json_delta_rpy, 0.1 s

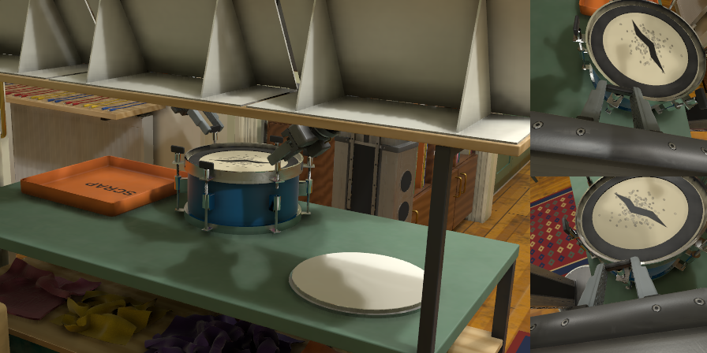R 419 -136 995, 0 77 -64, 100 0 0, 35. L 525 159 995, 0 -76 -64, -100 0 0, 35. Base. Camera 1731 1103 1386, -75 -61 -27, -64 77 3

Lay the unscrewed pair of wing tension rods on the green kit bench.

{"right": {"position": {"x": 6.6, "y": 0.2, "z": 15.3}, "rotation": {"roll": -0.4, "pitch": 2.8, "yaw": -3.0}, "grip": 0.23}, "left": {"position": {"x": -3.6, "y": 7.9, "z": 10.9}, "rotation": {"roll": 0.2, "pitch": 3.1, "yaw": 3.0}, "grip": 0.00}}
